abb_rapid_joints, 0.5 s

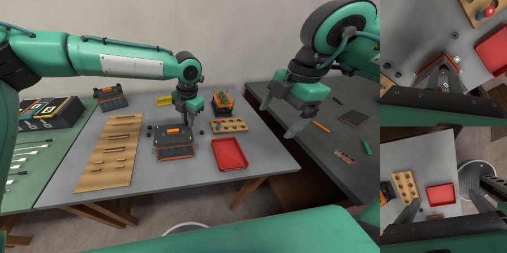R joints 123 68 -89 130 -59 106 -23, 372 -297 215, -1 0 -100, -100 0 1, 110. L joints 115 11 -103 98 114 -79 33, 501 -58 115, 0 0 -100, -76 -65 0, 20. Torso joints 523. Base. Head -8 45. Camera 136 -14 457, 70 -10 -71, -14 -99 0
T_ROB_R: MoveAbsJ [122.8,67.6,-88.6,129.9,-59.3,105.8,-23.3], vmax, fine, tool0;
T_ROB_R: g_MoveTo 110.0;
T_ROB_L: MoveAbsJ [115.2,10.5,-103.3,98.3,113.6,-78.7,33.1], vmax, fine, tool0;
T_ROB_L: g_MoveTo 20.3;
Set_torso [523.1];
Set_base [0.0,0.0,0.0];
Set_head [-8.3,44.6];

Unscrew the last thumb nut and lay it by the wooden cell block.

T_ROB_R: MoveAbsJ [122.8,67.6,-88.5,129.8,-59.2,105.9,-23.3], vmax, fine, tool0;
T_ROB_L: MoveAbsJ [122.9,8.1,-111.9,98.3,121.3,-71.4,97.4], vmax, fine, tool0;
T_ROB_L: g_MoveTo 0.0;
Set_base [0.1,0.1,0.0];
Set_head [-8.1,44.6];
